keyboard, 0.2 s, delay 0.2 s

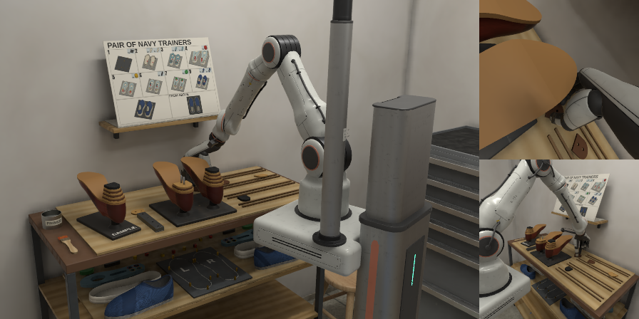R -159 684 1934, 3 100 2, -90 2 44, 30, tips 21 45 177, 34 96 178, 9 97 178, -15 57 94, -30 56 85. Base. Camera 717, 0 29 96, 100 0 0

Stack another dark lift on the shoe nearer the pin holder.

> r2 s1 x17 thumb 1 10 -2 index -1 -5 -1 middle 0 -4 0 ring 0 0 -4 little 1 0 -4
